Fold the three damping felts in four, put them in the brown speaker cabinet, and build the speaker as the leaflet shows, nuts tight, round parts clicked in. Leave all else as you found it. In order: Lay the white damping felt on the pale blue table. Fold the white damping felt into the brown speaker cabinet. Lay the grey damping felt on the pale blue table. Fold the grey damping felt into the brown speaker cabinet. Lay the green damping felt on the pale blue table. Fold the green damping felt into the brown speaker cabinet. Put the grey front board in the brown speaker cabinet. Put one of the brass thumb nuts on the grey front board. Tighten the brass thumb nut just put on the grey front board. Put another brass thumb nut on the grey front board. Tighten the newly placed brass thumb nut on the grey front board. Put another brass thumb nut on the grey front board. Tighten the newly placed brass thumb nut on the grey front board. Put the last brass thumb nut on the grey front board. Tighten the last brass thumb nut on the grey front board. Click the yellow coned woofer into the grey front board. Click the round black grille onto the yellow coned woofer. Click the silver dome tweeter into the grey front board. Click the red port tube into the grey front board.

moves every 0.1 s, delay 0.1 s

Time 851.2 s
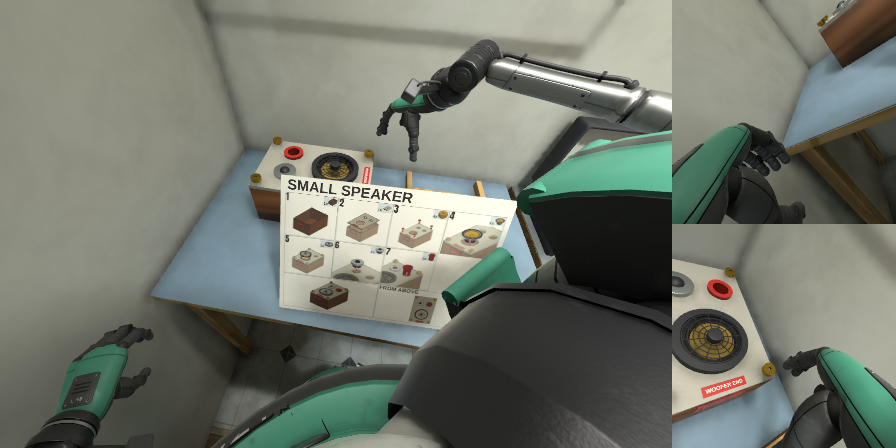C552 R544587382500600500450500587096t515488623i524606624m506606625r490540566l479539560e612535297 L419635275490591540521541411046t515483624i521423625m504423625r487423621l473421609e441588151 E465548

R537499489499503500500
R533499490499502500500
R527500491500502500500
R518500493e504503487
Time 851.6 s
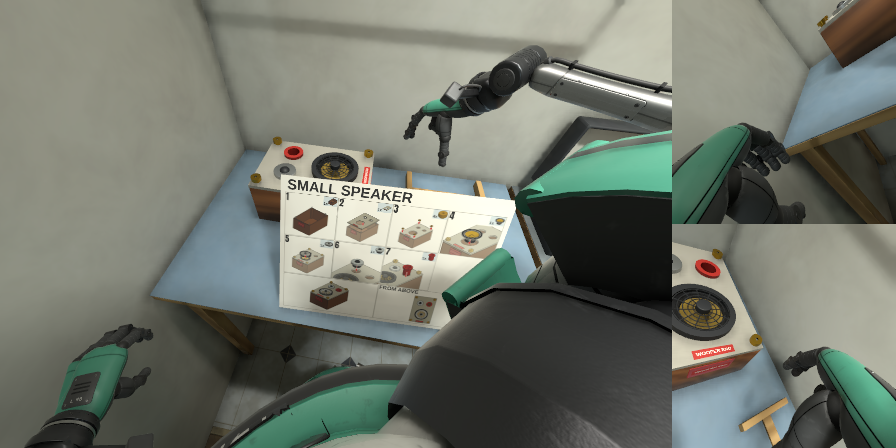C552 R559587378499600500454500589096t515488623i524606624m506606625r490540566l479539560e617534285 L419635275490591540521541411046t515483624i521423625m504423625r487423621l473421609e441588151 E465548

R510500496500501499500
R504500498
hold
hold
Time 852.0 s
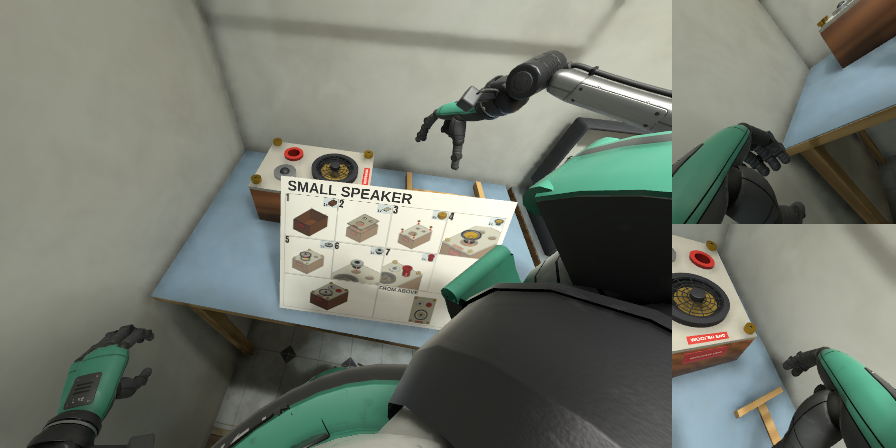C552 R565587377500600500456500590096t515488623i524606624m506606625r490540566l479539560e618535282 L419636275490591540521541411046t515483624i521423625m504423625r487423621l473421609e441588151 E465548

hold
hold
hold
hold
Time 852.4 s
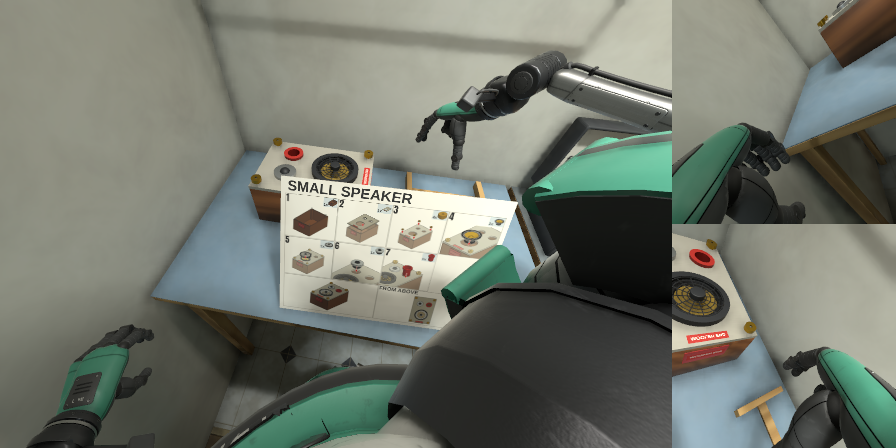C552 R565587377500600500456500590096t515488623i524606624m506606625r490540566l479539560e618535282 L419636275490591540521541411046t515483624i521423625m504423625r487423621l473421609e441588151 E465548

hold
hold
hold
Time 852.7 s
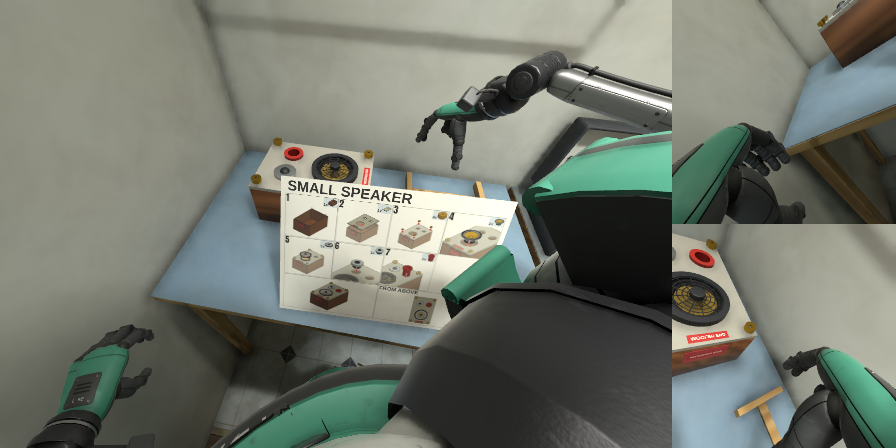C552 R565587377500600500456500590096t515488623i524606624m506606625r490540566l479539560e618535282 L419636275490591540521541411046t515483624i521423625m504423625r487423621l473421609e441588151 E465548

hold
hold
hold
hold
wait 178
done
